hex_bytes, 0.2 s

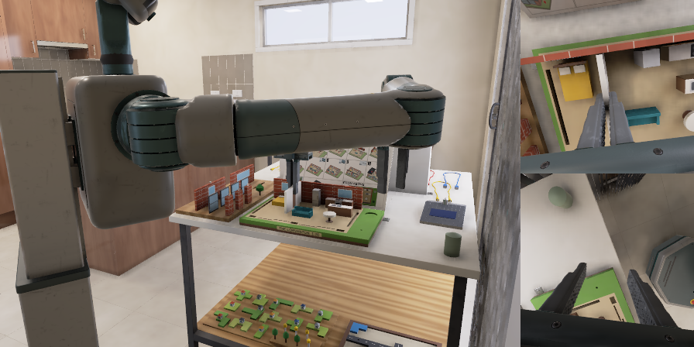R 350 300 1008, 0 100 0, -84 0 -55, 66. L 110 403 1327, 0 100 0, 89 0 -45, 7. Base. Camera 478, 0 25 97, 100 2 0

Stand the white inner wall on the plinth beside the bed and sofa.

8008008008008008007C67FF8028018047F1803FFF800800800
